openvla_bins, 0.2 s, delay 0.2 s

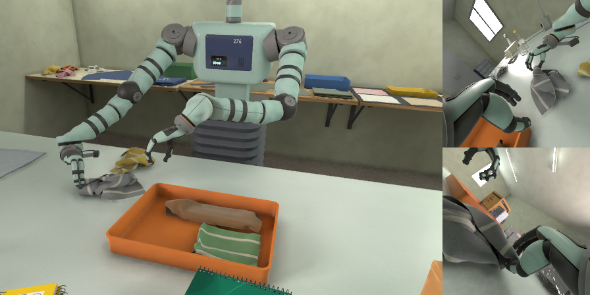R -421 109 864, 29 92 -28, 37 -37 -85, 16, tips 13 27 103, 17 53 104, 3 57 104. L -189 35 867, -26 89 37, 79 -3 61, 34, tips 12 -16 104, 18 -63 105, 3 -63 105. Base. Camera 470, 3 -93 -37

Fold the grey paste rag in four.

128 127 129 128 128 128 44 128 130 128 128 125 128 128 126 128 128 128 128 128 128 128 108 128 128 128 128 128 128 128 128 128 128 128 128
